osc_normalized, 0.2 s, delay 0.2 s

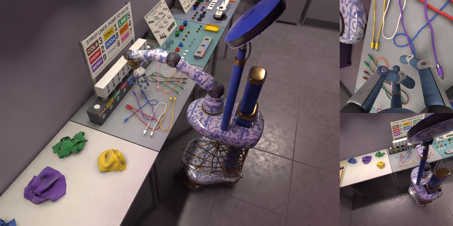R 547 43 971, -51 8 -86, 85 -12 -51, 26, tips 0 29 103, 15 9 147, -15 8 147. Base. Camera -143 1226 2169, 27 -62 -74, -92 -39 -1

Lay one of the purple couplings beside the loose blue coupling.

[0.074, 0.022, -0.026, -0.002, 0.002, 0.506, 0.64, 0.000, 0.000, 0.000, 0.000, 0.000, 0.000, 0.000, 0.000, 0.000, 0.000, 0.000, 0.000]
